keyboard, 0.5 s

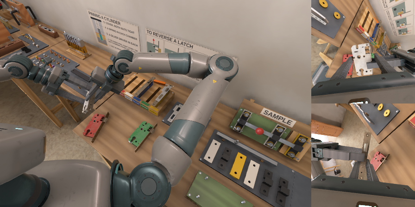R -294 532 454, -70 71 -7, 71 70 6, 22. L -320 540 479, 70 71 6, 70 -71 6, 88. Base. Camera 1537, -1 78 63, 100 1 0

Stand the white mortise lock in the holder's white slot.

R> d10 w6 k1 e1 l1 x22 L> a19 r18 s1
